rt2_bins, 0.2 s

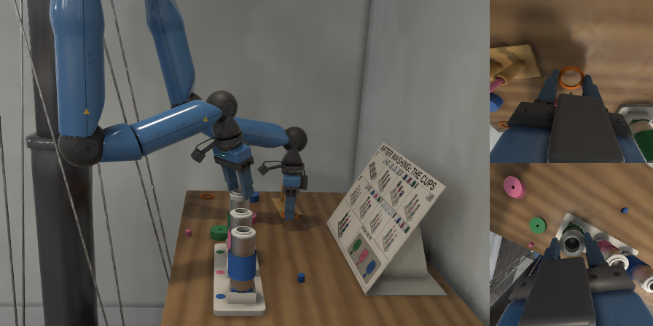R 354 14 188, 19 23 -96, 77 -64 0, 48. L 466 250 48, 0 0 -100, 5 -100 0, 49. Base. Camera 558 -1164 586, -16 95 -27, 98 17 3

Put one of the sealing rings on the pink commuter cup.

0 128 128 121 129 130 128 80 128 128 128 128 128 128 148 128 128 128
